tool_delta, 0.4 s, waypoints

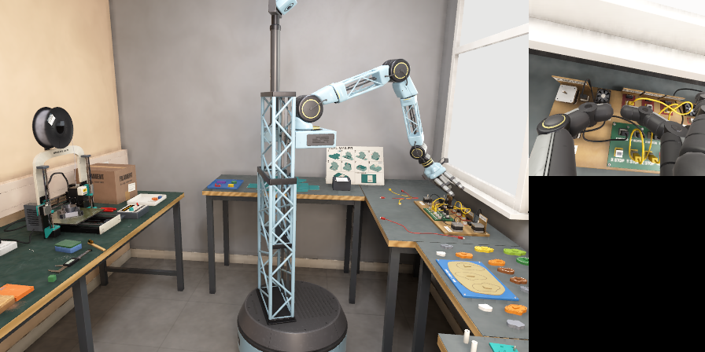R 1024 506 1961, 62 78 -11, -4 -11 -99, 10, tips 0 -18 158, 30 124 157, 0 16 160, -30 124 157. Base. Camera 635, 0 21 98, 100 0 0

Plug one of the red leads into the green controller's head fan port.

R517469451502475473503t500499500i500500500m500501500r500500500 B500500500
